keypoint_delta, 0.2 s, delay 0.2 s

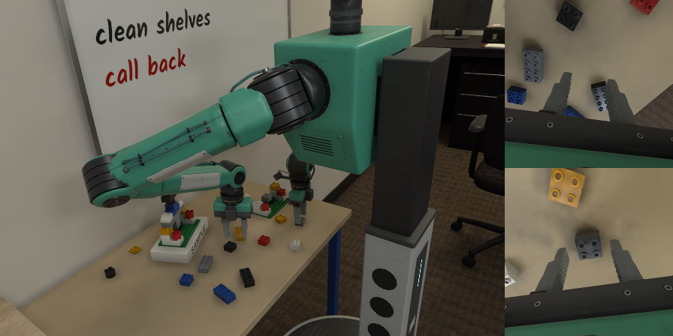R 125 784 1210, 0 100 -1, 42 1 91, 54. L -97 706 1010, 0 100 1, 98 0 -17, 44. Base. Camera 817, -3 43 90, 100 6 0

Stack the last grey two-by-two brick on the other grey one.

R500516500500500500500500500 L500500500 B500500500
